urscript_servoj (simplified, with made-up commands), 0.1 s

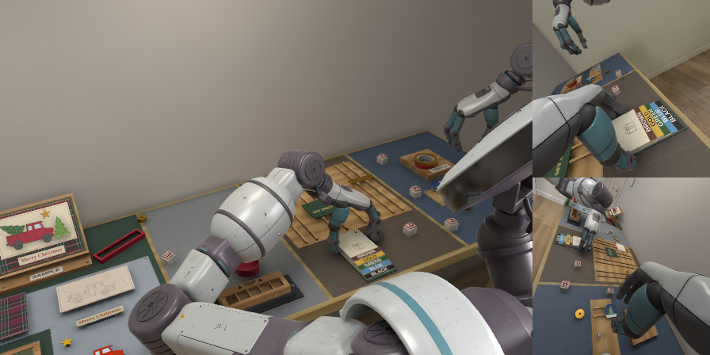R joints 125 74 -76 93 114 -74 -41, 729 -443 162, 0 0 -100, 51 86 0, 39, tips 22 28 153, 33 88 154, 9 88 154. L joints 100 33 -60 107 90 -75 -17, 651 -48 25, -12 -2 -99, -8 100 -1, 88, tips 21 -3 154, 34 -111 155, 9 -111 155. Torso joints 276. Base. Camera -238 490 819, 81 -29 -51, -37 -93 -5
right: servoj([2.1841, 1.2835, -1.3239, 1.6186, 1.9894, -1.2948, -0.7131])
right: rq_move(171)
right: set_thumb([0.022, 0.028, 0.153])
right: set_index([0.033, 0.088, 0.154])
right: set_middle([0.009, 0.088, 0.154])
left: servoj([1.7388, 0.5677, -1.0559, 1.8667, 1.5631, -1.3149, -0.2935])
left: rq_move(67)
left: set_thumb([0.021, -0.003, 0.154])
left: set_index([0.034, -0.111, 0.155])
left: set_middle([0.009, -0.111, 0.155])
set_torso([0.276])
set_base([0.000, 0.000, 0.0000])

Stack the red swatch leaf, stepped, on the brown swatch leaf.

right: rq_move(170)
right: set_index([0.034, 0.088, 0.154])
left: servoj([1.7473, 0.5662, -1.0502, 1.8686, 1.5694, -1.3230, -0.2867])
left: rq_move(62)
left: set_thumb([0.021, -0.002, 0.154])
left: set_index([0.034, -0.113, 0.155])
left: set_middle([0.009, -0.113, 0.155])
